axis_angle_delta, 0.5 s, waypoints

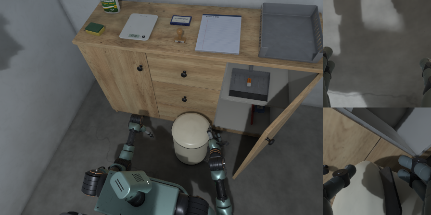R 558 -266 373, 94 15 -31, -16 -61 -78, 64, tips 0 -41 145, 12 40 147, -12 40 146. L 544 238 134, 0 0 -100, 0 -100 0, 126, tips 0 75 145, 12 -74 147, -12 -74 147. Camera -44 -228 1568, 50 23 -84, 26 -96 -10

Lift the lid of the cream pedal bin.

right position: 0.0 1.1 1.3; rotation: 0.37 0.92 -0.17 0.1; gripper: 6.4; thumb: 0.0 -0.1 0.0; index: 0.0 0.0 0.0; middle: 0.0 0.0 0.0
left position: 0.0 0.0 0.0
